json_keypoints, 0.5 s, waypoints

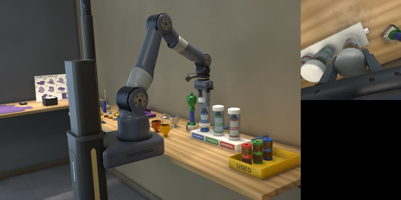R 518 56 196, 0 0 -100, 12 99 0, 57. Base. Camera -582 -1233 503, 51 85 -16, 85 -52 -5
{"arm": {"points": [517.6, 56.0, 315.6, 513.5, 17.9, 195.7, 522.5, 93.9, 195.6]}, "base": [0.0, 0.0, 0.000]}

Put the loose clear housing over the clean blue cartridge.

{"arm": {"points": [517.0, 56.3, 290.3, 513.4, 20.6, 170.3, 521.7, 91.8, 170.4]}, "base": [0.0, -0.2, 0.000]}
